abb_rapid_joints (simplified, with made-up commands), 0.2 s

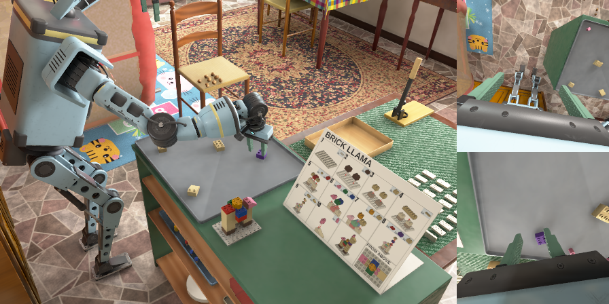R joints 67 57 -20 62 61 -94 141, 525 -611 88, 15 7 -99, -43 90 0, 43. L joints 133 10 -69 85 108 -115 82, 431 16 417, 0 0 -100, 0 -100 0, 110. Torso joints 432. Base. Camera -220 -1573 1036, 43 66 -62, 84 -54 0
T_ROB_R: MoveAbsJ [67.0,57.2,-19.5,61.6,61.2,-94.3,141.0], v10, fine, tool0;
T_ROB_R: g_MoveTo 42.6;
T_ROB_L: MoveAbsJ [133.1,10.4,-68.8,84.9,108.5,-115.1,82.2], v10, fine, tool0;
T_ROB_L: g_MoveTo 110.0;
Set_torso [432.0];
Set_base [0.0,0.0,0.0];

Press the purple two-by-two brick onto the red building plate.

T_ROB_R: MoveAbsJ [71.9,51.4,-22.3,56.4,58.1,-92.5,137.9], v300, fine, tool0;
T_ROB_L: MoveAbsJ [133.1,10.4,-68.8,85.0,108.5,-115.0,82.3], v10, fine, tool0;
Set_base [-0.1,0.0,0.0];
